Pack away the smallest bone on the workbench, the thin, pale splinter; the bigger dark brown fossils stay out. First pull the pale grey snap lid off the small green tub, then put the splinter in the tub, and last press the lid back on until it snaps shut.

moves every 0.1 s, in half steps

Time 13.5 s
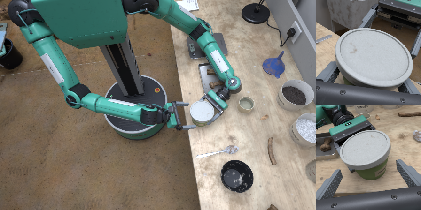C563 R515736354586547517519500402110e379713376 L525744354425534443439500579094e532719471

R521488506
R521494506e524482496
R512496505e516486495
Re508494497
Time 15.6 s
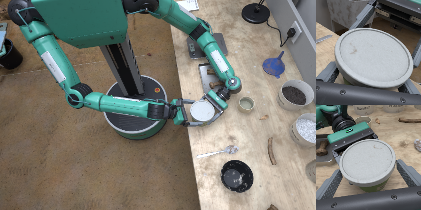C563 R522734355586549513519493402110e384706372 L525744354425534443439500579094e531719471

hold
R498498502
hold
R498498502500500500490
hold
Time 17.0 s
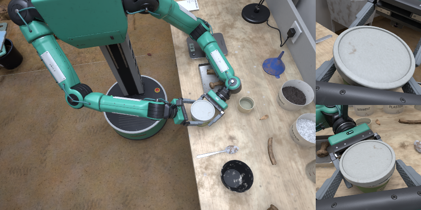C563 R522733356586549513519493402108e384706372 L525744354426534443439500579110e532719471

R498488502 L515488517
R496478502502500500500 L528480526
R494472501506500499500 L537474533
R494472499508500499500 L537474531
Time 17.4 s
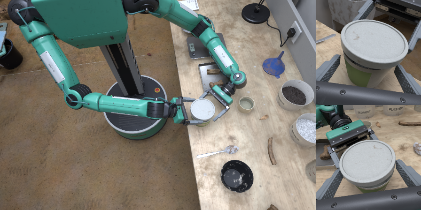C563 R522729355586549515519496402108e384705371 L532740360426534443439501579110e534716475

R496476498510500497500 L530478528
R496482500508500497500 L520484518
hold
hold
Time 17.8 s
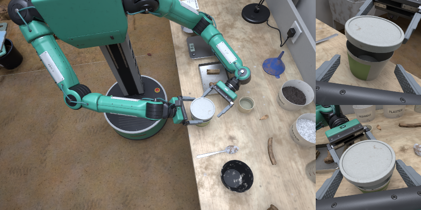C563 R521726355587547517519500402108e383704370 L536737363426534443439501579110e535713477

hold
hold
L509476511
L522454518500500500494
L542442521503502494500
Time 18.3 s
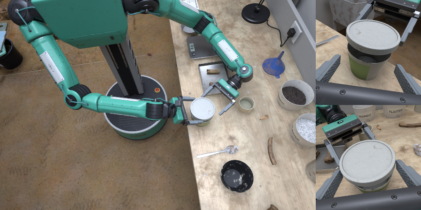C563 R521726355587547517519500402108e383704370 L538733364426534443439501579104e537711478

R497496506 L561442515509504487488
R494494523 L578460501512506479500
R489492541 L585482489516508473488
R485490557 L587492485517508468500
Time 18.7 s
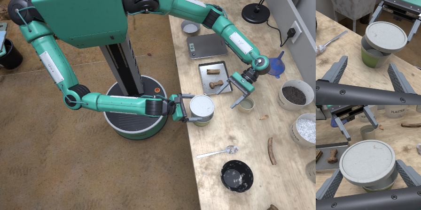C563 R520725359587547516519500402108e382705370 L554725365429549450443502582080e549699474

R482490566 L587494485519508468489
R484488570 L587496485517508468500
R484490570 L589500484517508468494
R484488570 L591510486517508468500
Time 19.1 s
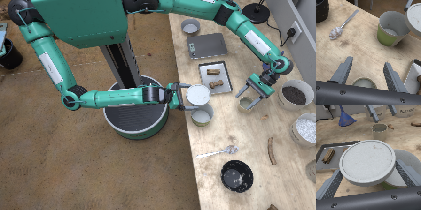C563 R517724373587547516519500402108e377710372 L574725361440570462449503586063e560684462

R484488570 L591516486517508468494e524454428
R484490568 L589520486517506468500e514472425
R484490566 L587520487517506468496e503488421
R485490563 L581518489516506471500
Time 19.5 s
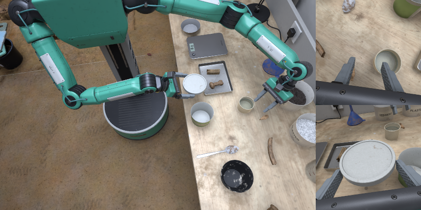C563 R514722388587547516519500402108e375715376 L594730357456586476455502589053e564676447

R485490561 L569518488514506473497
R488492549 L555514489512506479500
R491494535 L539508491509504483500
R494494521 L520504494505502490500
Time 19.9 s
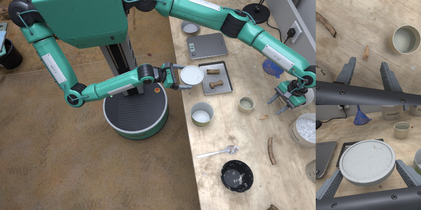C563 R512720398587547516519500402108e375718381 L607733355469594486459500591050e563675433

hold
hold
R498500502
hold
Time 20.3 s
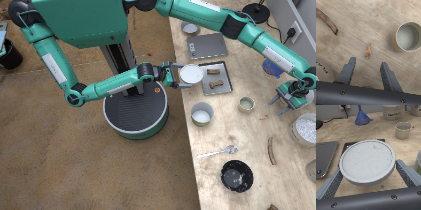C563 R512720399587547517519500402108e375719381 L608734355470595487459500591050e563675432

hold
hold
L494498501
hold
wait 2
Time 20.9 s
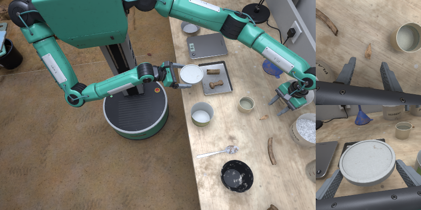C563 R512720399587547517519500402108e375719381 L607734354470595487459500591050e562676432

L490522501502502496496
L482548496503502490492
L477558494503502490500
L482552496503502492500
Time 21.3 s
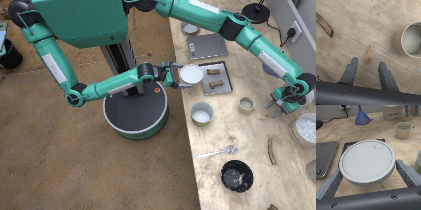C563 R512720399586547517519500402108e375719381 L605742353475596489460500592042e561679433

L486544499503502494500
L492534501502500496500
L496526500
L496522500500500500497
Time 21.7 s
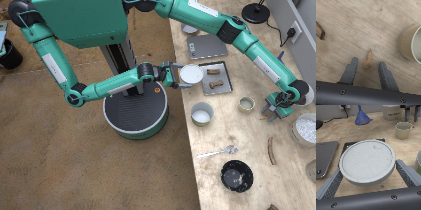C563 R512720399587547517519500402108e375719381 L603751353478597491461500592042e560682432

L496512500500500500497
L496502502
hold
hold
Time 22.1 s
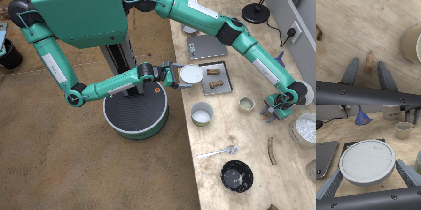C563 R512720399587547517519500402108e375719381 L603753352478597491461500592039e559683431

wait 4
L498494504
hold
hold
hold
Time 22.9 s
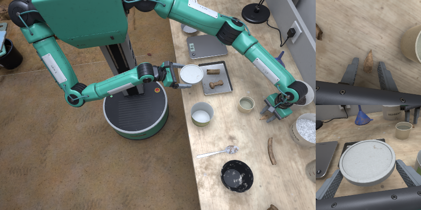C563 R512720399587547517519500402108e375719381 L603753353478597491461500592039e559683431

L496502502
L496504504498500500474
L496502504
hold
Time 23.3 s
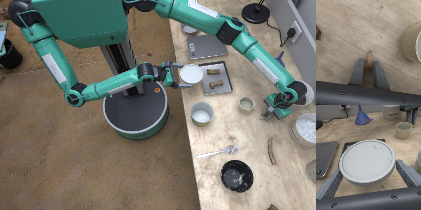C563 R512720399587547517519500402108e375719381 L603754353478597490461500592018e559683432

hold
L498494502
L498476502
L498450502
L501422506
